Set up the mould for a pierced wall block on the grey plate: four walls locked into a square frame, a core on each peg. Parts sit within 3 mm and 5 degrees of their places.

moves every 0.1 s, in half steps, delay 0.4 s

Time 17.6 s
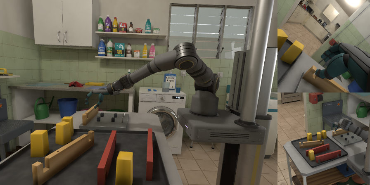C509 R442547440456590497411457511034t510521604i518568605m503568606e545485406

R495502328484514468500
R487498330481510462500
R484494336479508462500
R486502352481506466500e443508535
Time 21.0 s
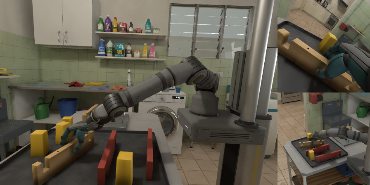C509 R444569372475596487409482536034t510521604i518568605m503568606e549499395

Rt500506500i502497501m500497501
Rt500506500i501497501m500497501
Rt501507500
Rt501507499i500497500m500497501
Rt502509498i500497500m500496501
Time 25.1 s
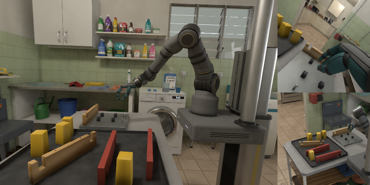C509 R477542467470593481405471508010t511533604i519557608m502555607e552461428

hold
hold
hold
hold
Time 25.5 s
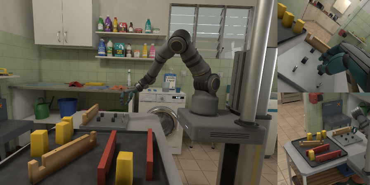C509 R481552476478595479403478504010t511533604i519557608m502555607e544467431

hold
hold
R498500500
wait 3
R498496498
R492488494502500500500
R486478490506500502500
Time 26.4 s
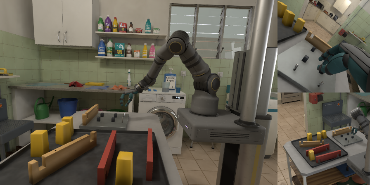C509 R481553476478595480403478504010t511533604i519557608m502555607e543467431

R478466484508500504500
R470454478512498508500
R464442471512498510500e536482469
R459430465514498514500e543480463
R455418457514500516500e551478461
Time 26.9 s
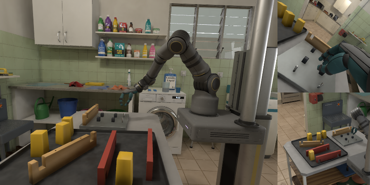C509 R480552475477595481403478504010t511533604i519557608m502555607e544467431

R453406449512500518500e561474465
R455396441510502520500e570472469
R457388435508502522500
R463382431504504524500
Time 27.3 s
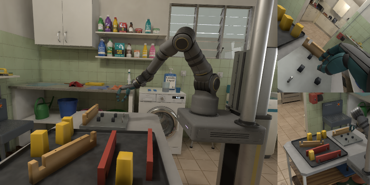C509 R475544471473595486404473501010t511533604i519557608m502555607e549464426

R469378428502506526500
R475378428496508526500e586468503
R481382428492508524500e584468515
R487390432486510522500e578468529
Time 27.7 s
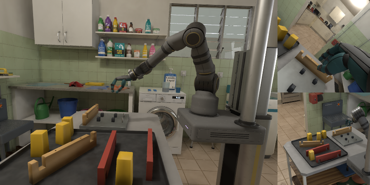C509 R468529463464593493407464500010t511533604i519557608m502555607e559460421

R493402438482512518500e573472539
R497416442478512514500e563474547
R501432448474514508500e551478555
R501452452472514502500e539480559
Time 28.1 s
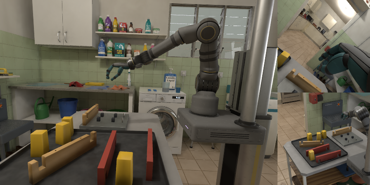C509 R463510452452587494412452503010t511533604i519557608m502555607e572455421

R501474456472514496500e525484562
R499494460474514492500e511488560
R497512460476514486500e497492558
R499530462480516482500e485494552
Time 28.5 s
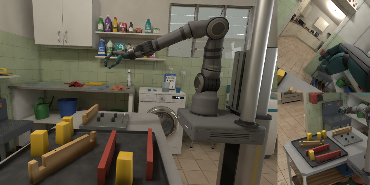C509 R462495442444582489418445514010t511533604i519557608m502555607e583450427

R499548460482516478500e475496546
R501558460488514476500e469500538
R501566458492514474500
R505572458496512474500
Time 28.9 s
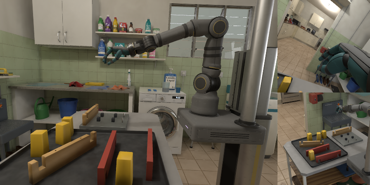C509 R462492435445581482418450528010t511533604i519557608m502555607e586448437

R507574460500512474500
R511572462502512476500e460506503
R513566464506512478500e462506497
R513562466508510480500e466506491
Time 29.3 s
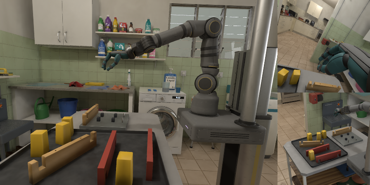C509 R463500429453586479415463538010t511533604i519557608m502555607e582448443

R514556472508508482500e470506488
R514548476508506484500e474506486
R514540480508506488500
R512530484508504490500
